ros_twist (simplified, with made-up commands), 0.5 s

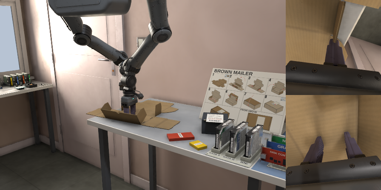R 319 44 815, 0 0 -100, -100 4 0, 50. L 504 169 846, 5 0 -100, 5 100 0, 0. Base. Camera -906 -747 1307, 84 48 -25, 49 -87 -3

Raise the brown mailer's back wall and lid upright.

right_twist: {linear: {x: 0.000, y: 0.000, z: 0.000}, angular: {x: 0.00, y: 0.00, z: -0.01}}
right_gripper: {position: 0.050}
left_twist: {linear: {x: -0.055, y: 0.003, z: 0.060}, angular: {x: -0.01, y: -0.21, z: 0.01}}
left_gripper: {position: 0.000}
cmd_vel: {linear: {x: 0.000, y: 0.000}, angular: {z: 0.000}}
